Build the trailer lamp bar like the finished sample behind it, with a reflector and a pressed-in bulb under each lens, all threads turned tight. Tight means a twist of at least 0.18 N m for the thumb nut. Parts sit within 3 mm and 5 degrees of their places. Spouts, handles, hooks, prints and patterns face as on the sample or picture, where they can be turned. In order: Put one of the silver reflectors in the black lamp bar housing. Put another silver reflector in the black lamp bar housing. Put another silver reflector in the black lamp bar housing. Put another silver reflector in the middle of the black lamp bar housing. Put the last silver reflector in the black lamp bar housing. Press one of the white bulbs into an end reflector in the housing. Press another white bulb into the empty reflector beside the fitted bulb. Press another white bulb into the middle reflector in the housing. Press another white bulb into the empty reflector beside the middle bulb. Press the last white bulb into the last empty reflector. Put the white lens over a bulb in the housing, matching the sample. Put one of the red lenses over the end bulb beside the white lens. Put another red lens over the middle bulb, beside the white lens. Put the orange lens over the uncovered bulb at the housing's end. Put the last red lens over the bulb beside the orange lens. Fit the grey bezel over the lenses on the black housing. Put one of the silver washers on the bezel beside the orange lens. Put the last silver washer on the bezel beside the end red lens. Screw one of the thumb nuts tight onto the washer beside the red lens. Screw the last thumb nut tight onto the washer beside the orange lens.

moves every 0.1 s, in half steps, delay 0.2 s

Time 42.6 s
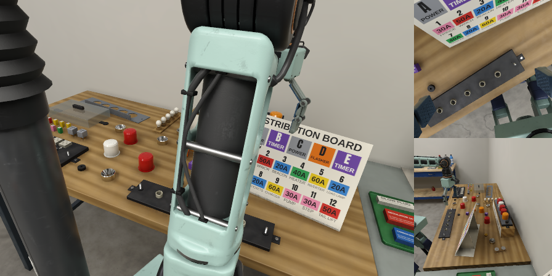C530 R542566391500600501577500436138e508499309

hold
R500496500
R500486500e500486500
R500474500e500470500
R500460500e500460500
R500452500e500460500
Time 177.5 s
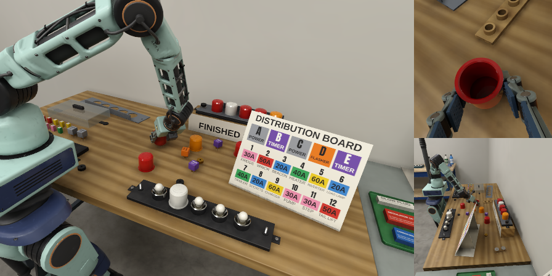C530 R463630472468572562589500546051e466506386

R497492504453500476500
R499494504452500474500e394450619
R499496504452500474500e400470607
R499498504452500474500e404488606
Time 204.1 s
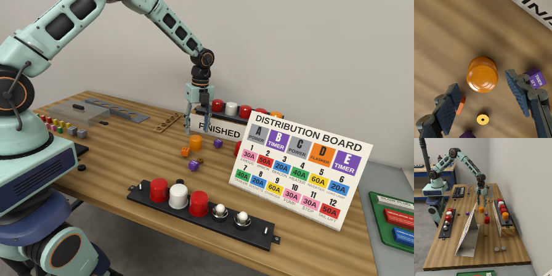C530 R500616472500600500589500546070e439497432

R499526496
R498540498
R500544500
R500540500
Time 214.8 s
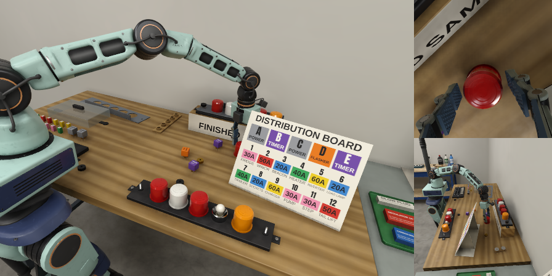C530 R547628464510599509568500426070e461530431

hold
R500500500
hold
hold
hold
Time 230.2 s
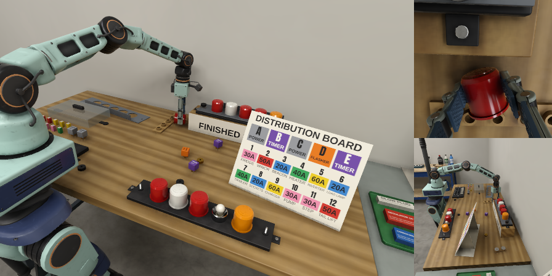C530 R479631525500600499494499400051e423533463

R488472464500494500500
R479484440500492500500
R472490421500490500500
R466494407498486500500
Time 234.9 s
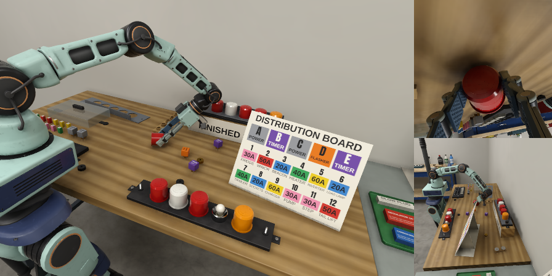C530 R463632474431571486520500402051e448533447

R498478500503500480500
R496480499508500465500
R494484499509498455500e416392509
R494490497510498451500
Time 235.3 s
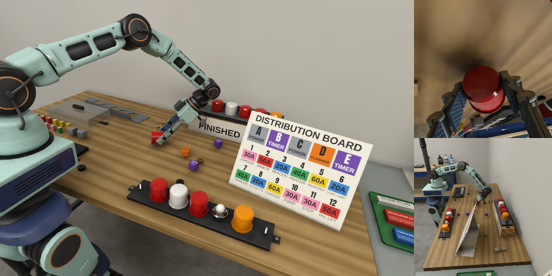C530 R463629474436576487520500402051e444526448

R494494499508500451500
R494496497508500451500
R494498497508498449500
R496498497510498449500
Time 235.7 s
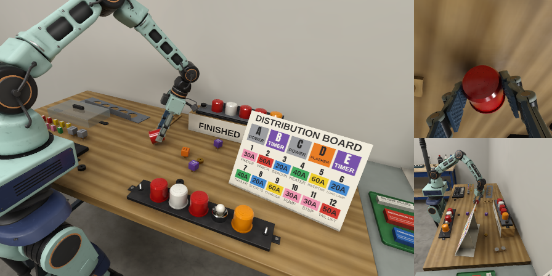C530 R462626473466594493520500402051e426503448

R496498497510500449500
R494500497510500449500
R496502499508500451500
R496502499508500451500
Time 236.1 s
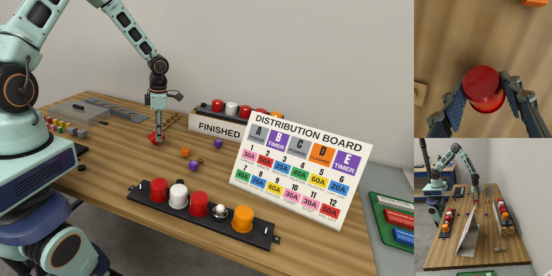C530 R460626473505600501521500402051e406490444

R496502499510500449500
R496502499510500449500
R498508500510500451500
R498514500510500453500
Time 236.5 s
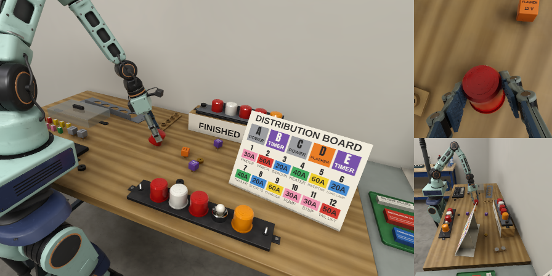C530 R459626473541591509521500402051e386489446

R500518498507500467500
R500518500503500484512
hold
hold
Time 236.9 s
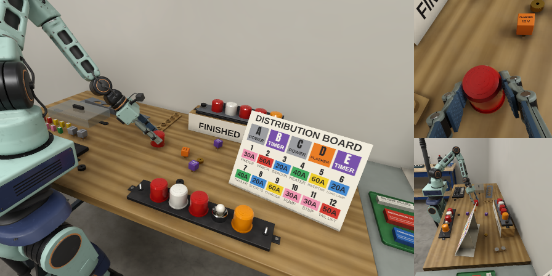C530 R458628473568572515521500402051e362505454

R500504500
hold
hold
hold
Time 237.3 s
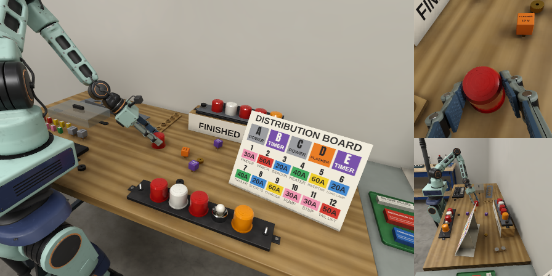C530 R458630472569571515521500402054e360508455

hold
R500486502
R500470502
R498454500
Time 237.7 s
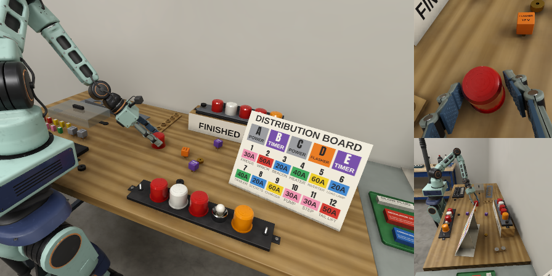C530 R458630472569571514521500402063e360508455

R500446498499500506500
R500456500494496525500
R504474501489492543507
R508486503487492553500
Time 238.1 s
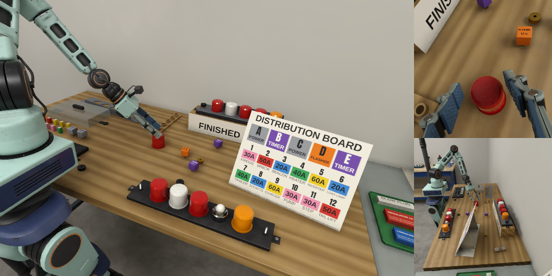C530 R458621473568572514521500402063e358501449

R506492503485490556500
R504496503485490556500e616480482
R504498503485490554500
R504500503486492546500
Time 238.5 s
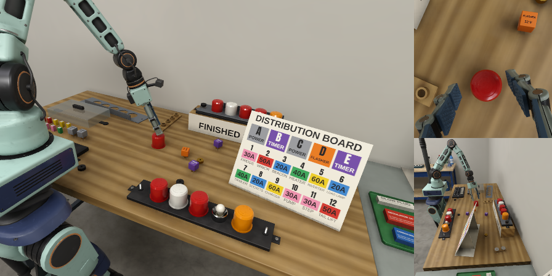C530 R459617473531595508528499404070e385484440

R504500501490494535500
R500500500495496517500
hold
R498502502500500500500
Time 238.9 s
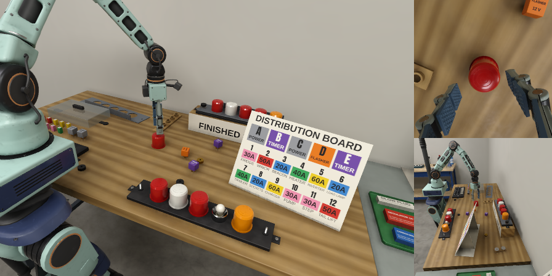C530 R460617473503600501534500406070e402486441

hold
R502502500
R502514498
R502530498
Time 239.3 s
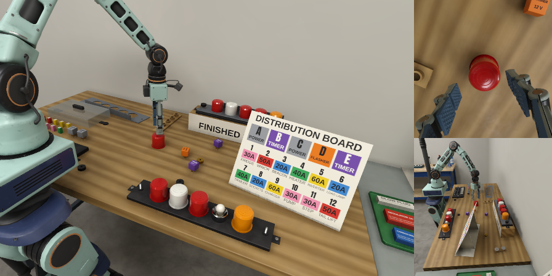C530 R460617473500600500534500406070e403487442

R502546498
R500552498
R500544498
R500530500
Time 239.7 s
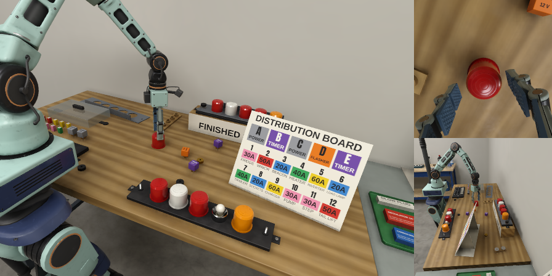C530 R460623473500600500534500406070e406490444

hold
R500504500
hold
R500500500500500500478
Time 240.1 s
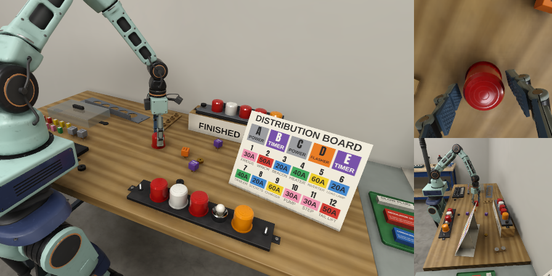C530 R460630473500600500534500406070e409493447

hold
hold
hold
hold
R500500500500500500494
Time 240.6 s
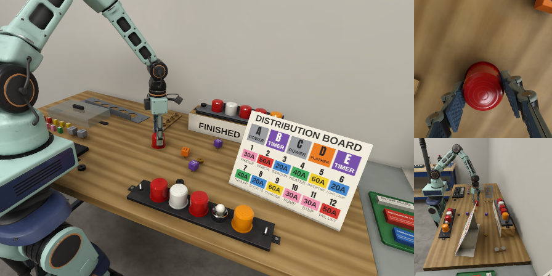C530 R460630473500600500534500406053e409493447

hold
hold
R500488500
R503472496
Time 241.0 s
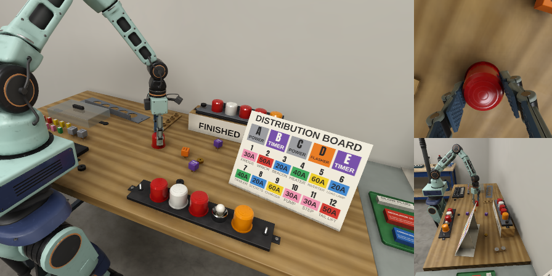C530 R460630473500600500534500406052e409493447

R510450487
R518434477
R531432456
R544442438
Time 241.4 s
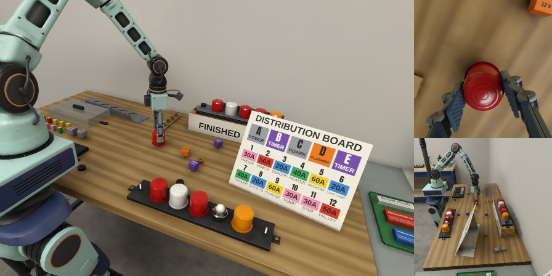C530 R461624471500600500534500406052e407490444

R554456428
R559468424e525486470
R557478422e528492474
R559484420e534494475
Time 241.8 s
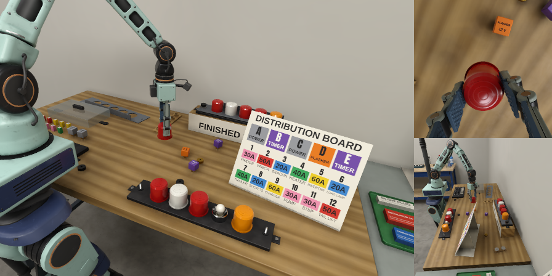C530 R470611459500600500534500406052e409482434

R560488418e538498476
R559492420500500500500e540502478
R562494419
R561496421
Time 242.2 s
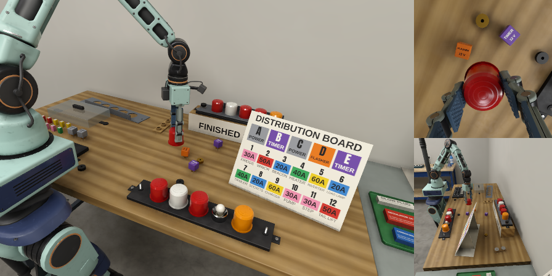C530 R483607441500600500534500406052e417481428

R560500418
R560502418
R562502419
R559502420
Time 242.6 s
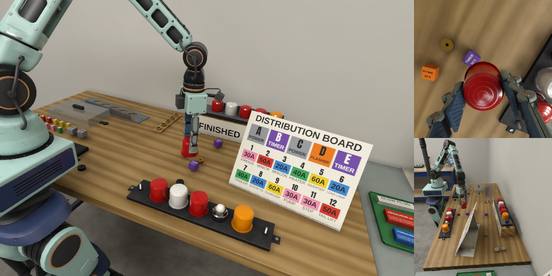C530 R495606425500600500534500406052e427482423

R559504420
R559506420
R561508421e553530472
R559508420e553534470
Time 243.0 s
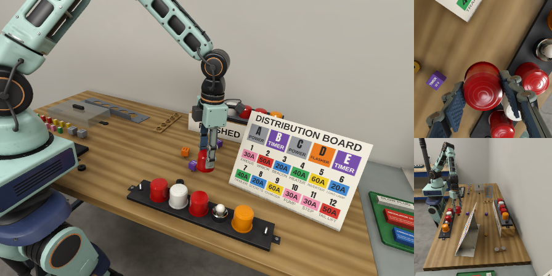C530 R510607405500600500534500406052e439487417

R557510422e552534468
R550510431e546532467
R539508449e533526473
R525504468e521518483
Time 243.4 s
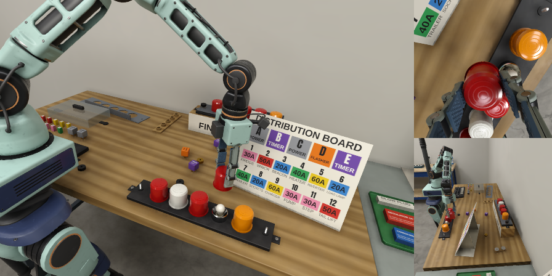C530 R523609387499600500534500406052e451494410

R512502486
R503500496
hold
hold
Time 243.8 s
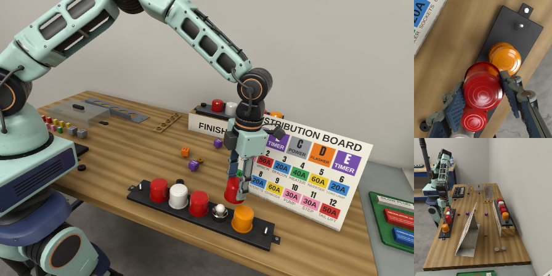C530 R530610379500600500534500406052e457498405

R486504496
R473508490
R462516486
R458524485
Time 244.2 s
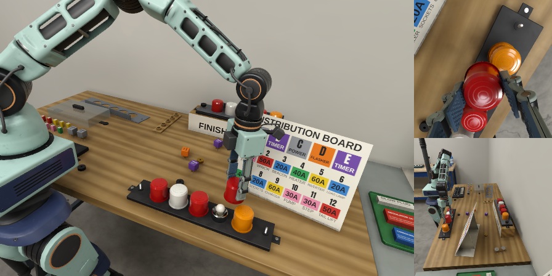C530 R529610378500600499534499406052e456498406

R471534489
R486542496
R496538499
R500530500
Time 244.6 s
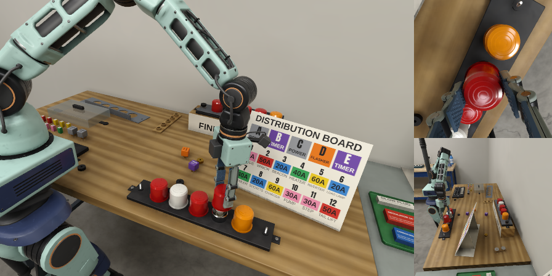C530 R521616375501600500534499406052e454495405

R500524500
R500524500
R500522498
R500518498
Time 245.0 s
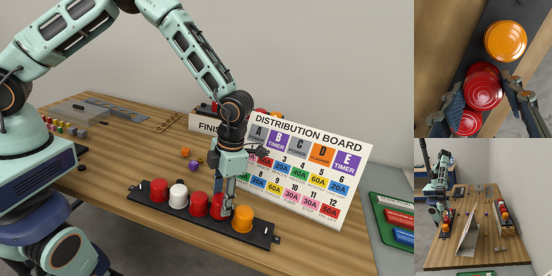C530 R520622375500600499534499406052e457499405

R500510500
hold
hold
R500500502502500500510
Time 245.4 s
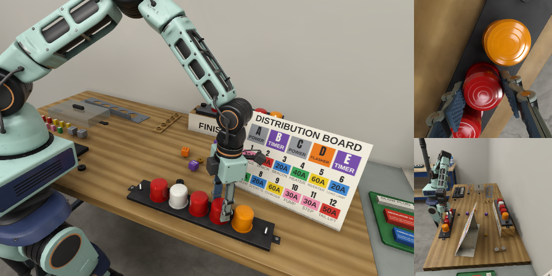C530 R521627375500600499534499406052e459501404

R500500500502500500509
hold
hold
hold
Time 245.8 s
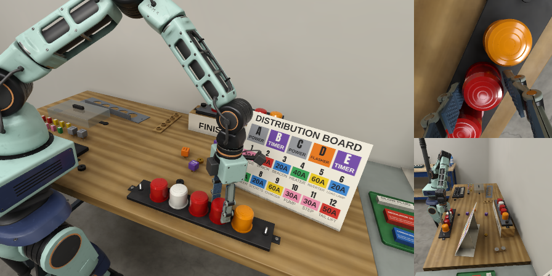C530 R520627375500600500534500406061e459501404

hold
R500482500
R498464502
R492446509500498500500
R485434518500494500463
R467436541500484500500e448452524
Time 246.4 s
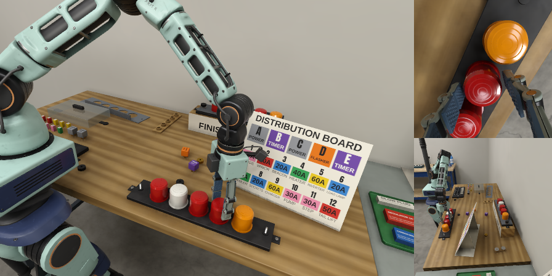C530 R521624375500600500534500406061e457498404

R445448562500476502500e436448530
R435462577498472502500
R432474580500470500500
R430482582500468502500
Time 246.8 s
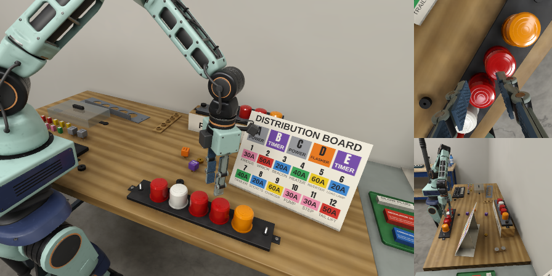C530 R513610384500600500544500410035e446488408

R430488582500468502500
R430492584500468502500
R430494582500470502500
R430498582502470502500
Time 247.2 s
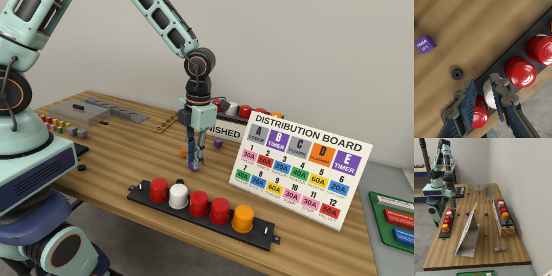C530 R500605400501600500562499422024e431478411

R430500584502468502500
R430500582500468500500
R428500584500468500500
R430500582502470502500
